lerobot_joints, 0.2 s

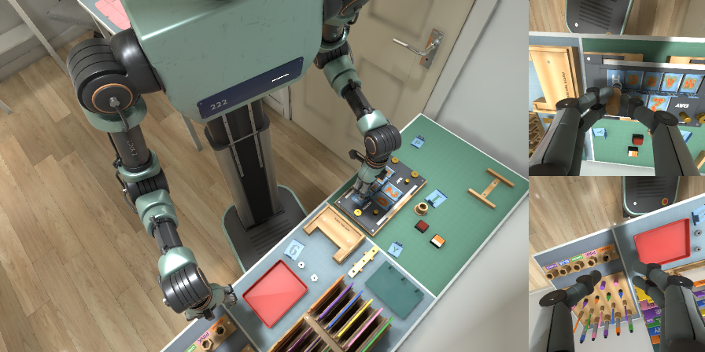R joints -5 11 113 12 -108 -85, 383 -280 200, 0 1 -100, 0 100 1, 43, tips 0 -31 146, 12 30 147, -12 30 147. L joints -31 12 115 14 -80 -71, 255 268 95, 5 -6 -100, -25 96 -8, 5, tips 0 11 144, 12 -12 146, -12 -9 146. Torso joints 910. Base. Camera 591 -153 1069, -48 15 -87, 45 89 -10
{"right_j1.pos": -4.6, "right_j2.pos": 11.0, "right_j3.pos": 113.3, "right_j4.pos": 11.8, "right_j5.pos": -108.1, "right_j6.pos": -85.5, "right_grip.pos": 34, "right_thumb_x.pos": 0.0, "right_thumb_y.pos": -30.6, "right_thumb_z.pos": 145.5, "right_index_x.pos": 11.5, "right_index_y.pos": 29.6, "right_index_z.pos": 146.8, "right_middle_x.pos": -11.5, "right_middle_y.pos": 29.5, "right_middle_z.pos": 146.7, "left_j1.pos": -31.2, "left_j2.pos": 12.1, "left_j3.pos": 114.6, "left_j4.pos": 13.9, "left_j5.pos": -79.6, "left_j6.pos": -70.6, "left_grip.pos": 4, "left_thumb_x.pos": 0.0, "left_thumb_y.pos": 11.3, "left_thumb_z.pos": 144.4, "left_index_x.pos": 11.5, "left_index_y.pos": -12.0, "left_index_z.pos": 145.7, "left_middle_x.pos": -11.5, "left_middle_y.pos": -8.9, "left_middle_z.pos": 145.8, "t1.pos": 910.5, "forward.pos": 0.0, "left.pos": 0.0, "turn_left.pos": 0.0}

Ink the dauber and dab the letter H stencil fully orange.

{"right_j1.pos": -4.7, "right_j2.pos": 11.0, "right_j3.pos": 113.3, "right_j4.pos": 11.8, "right_j5.pos": -108.1, "right_j6.pos": -85.5, "right_grip.pos": 34, "right_thumb_x.pos": 0.0, "right_thumb_y.pos": -30.2, "right_thumb_z.pos": 145.5, "right_index_x.pos": 11.5, "right_index_y.pos": 29.7, "right_index_z.pos": 146.7, "right_middle_x.pos": -11.5, "right_middle_y.pos": 29.6, "right_middle_z.pos": 146.7, "left_j1.pos": -30.5, "left_j2.pos": 11.1, "left_j3.pos": 111.1, "left_j4.pos": 13.3, "left_j5.pos": -77.0, "left_j6.pos": -71.8, "left_grip.pos": 0, "left_thumb_x.pos": 0.0, "left_thumb_y.pos": -2.6, "left_thumb_z.pos": 138.3, "left_index_x.pos": 11.5, "left_index_y.pos": 1.5, "left_index_z.pos": 140.2, "left_middle_x.pos": -11.5, "left_middle_y.pos": -0.2, "left_middle_z.pos": 142.3, "t1.pos": 910.5, "forward.pos": 0.0, "left.pos": 0.0, "turn_left.pos": 0.0}
